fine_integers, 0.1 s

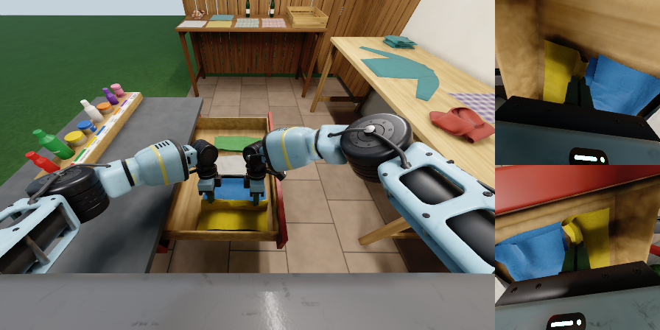R 470 -33 708, -38 -1 -93, -93 1 38, 2. L 476 138 708, -36 -1 -93, 93 0 -36, 2. Base. Head 0 52. Camera 192 0 1296, 61 0 -79, 0 -100 0
47009,-3285,70808,19984,-20136,-3817,230,47597,13753,70827,-20230,-20174,3885,227,0,0,0,-12,9084

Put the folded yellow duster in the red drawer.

47839,-3186,69796,19831,-19979,-4058,0,48417,13751,69820,-20126,-20072,4047,0,6,-1,2,-12,9081
